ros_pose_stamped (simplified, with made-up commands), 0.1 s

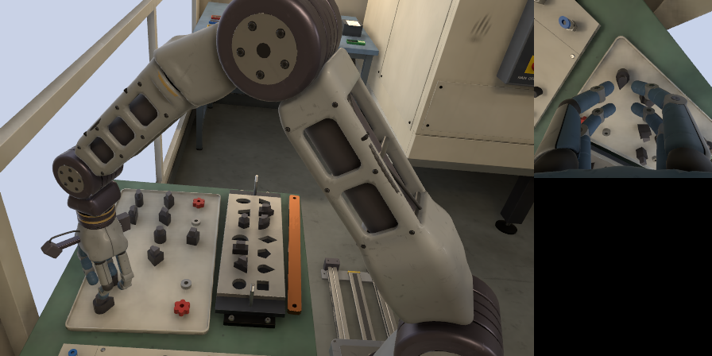R 805 -208 890, 0 0 -100, 67 -74 0, 23, tips 19 -20 147, 18 20 146, -18 20 147, -18 -20 146. Base. Camera 576 342 1518, -7 -83 -56, -100 1 10
pose: {position: {x: 0.8050, y: -0.2081, z: 0.8905}, orientation: {x: -0.933, y: -0.359, z: 0.000, w: 0.001}}
gripper: {position: 0.0231}
thumb: {thumb_x: 0.0186, thumb_y: -0.0195, thumb_z: 0.1466}
index: {index_x: 0.0184, index_y: 0.0196, index_z: 0.1464}
middle: {middle_x: -0.0184, middle_y: 0.0197, middle_z: 0.1465}
ring: {ring_x: -0.0184, ring_y: -0.0196, ring_z: 0.1464}
base: {forward: 0.0000, left: 0.0000, turn_left: 0.000}

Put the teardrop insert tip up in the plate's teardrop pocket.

pose: {position: {x: 0.8050, y: -0.2082, z: 0.8855}, orientation: {x: -0.933, y: -0.359, z: 0.000, w: 0.001}}
gripper: {position: 0.0236}
thumb: {thumb_x: 0.0186, thumb_y: -0.0199, thumb_z: 0.1461}
index: {index_x: 0.0184, index_y: 0.0198, index_z: 0.1461}
middle: {middle_x: -0.0184, middle_y: 0.0206, middle_z: 0.1464}
ring: {ring_x: -0.0184, ring_y: -0.0197, ring_z: 0.1463}
